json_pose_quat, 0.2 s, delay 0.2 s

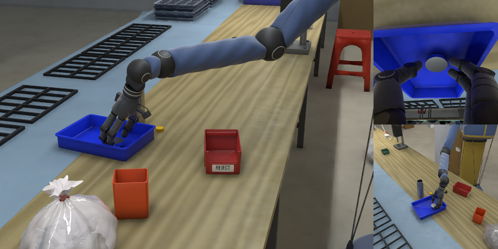R 1006 -464 42, 20 -33 -92, 87 48 2, 63, tips 0 -43 176, 15 42 178, -15 42 178. Camera 1594 1096 770, -44 -81 -38, -88 48 -1
{"arm": {"position": [1.006, -0.464, 0.042], "rotation": [0.173, 0.499, 0.844, -0.092], "gripper": 0.063, "thumb": [0.000, -0.043, 0.176], "index": [0.015, 0.042, 0.178], "middle": [-0.015, 0.042, 0.178]}}

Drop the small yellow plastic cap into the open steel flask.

{"arm": {"position": [0.979, -0.454, 0.094], "rotation": [0.161, 0.452, 0.874, -0.083], "gripper": 0.054, "thumb": [0.000, -0.039, 0.176], "index": [0.015, 0.037, 0.178], "middle": [-0.015, 0.037, 0.178]}}
